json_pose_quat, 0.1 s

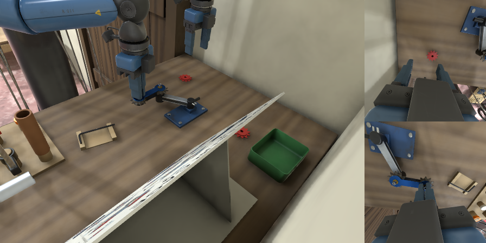R 368 97 901, 0 0 -100, 39 -92 0, 7. L 319 370 936, 0 0 -100, 0 -100 0, 62. Base. Camera 808 -184 1276, -51 53 -68, 68 73 6
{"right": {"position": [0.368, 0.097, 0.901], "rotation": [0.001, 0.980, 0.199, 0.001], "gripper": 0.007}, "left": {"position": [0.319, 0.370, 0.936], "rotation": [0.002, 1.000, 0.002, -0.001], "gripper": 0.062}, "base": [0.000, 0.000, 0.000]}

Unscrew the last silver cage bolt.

{"right": {"position": [0.367, 0.098, 0.900], "rotation": [0.000, 0.899, 0.437, -0.001], "gripper": 0.000}, "left": {"position": [0.319, 0.371, 0.936]}}
